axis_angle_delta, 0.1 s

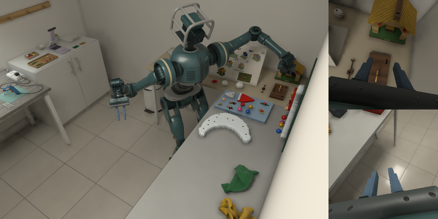R 166 -572 228, 63 -22 -74, -34 -94 0, 25. L 282 684 165, -27 51 -82, 88 47 0, 50. Base. Camera 1233 -809 1148, -69 34 -64, 48 87 -6

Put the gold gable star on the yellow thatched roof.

right position: 0.0 0.0 0.0
left position: 1.6 -3.5 -3.5; rotation: 0.62 0.78 -0.04 0.4
base: 0.0 0.0 0.0
